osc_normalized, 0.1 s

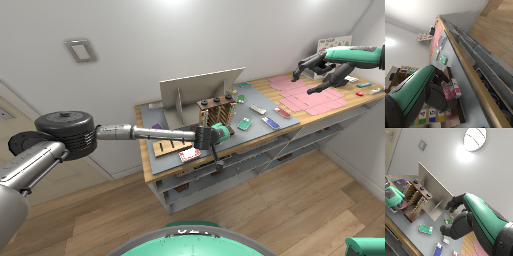R 469 -346 340, 28 23 -93, 72 59 36, 42, tips 15 18 124, 24 75 125, 6 75 125, -10 40 66, -21 39 59. L 462 -111 61, 45 11 -89, -41 91 -10, 28, tips 14 -17 124, 15 -74 125, 6 -45 63, -10 -43 56, -22 -42 51. Base. Head 0 45. Camera 101 0 540, 67 0 -74, 0 -100 0

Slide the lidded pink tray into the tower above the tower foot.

[0.000, 0.000, 0.000, 0.000, 0.000, 0.000, 0.12, 0.000, 0.000, 0.000, 0.000, 0.000, 0.000, 0.000, 0.000, 0.000, 0.000, 0.000, 0.000, 0.000, 0.000, 0.000, 0.009, 0.005, -0.001, 0.007, -0.020, -0.002, 0.74, 0.000, 0.000, 0.000, 0.000, 0.000, 0.000, 0.000, 0.000, 0.000, 0.000, 0.000, 0.000, 0.000, 0.000, 0.000, 0.000, 0.000, 0.000, 0.000, 0.000]
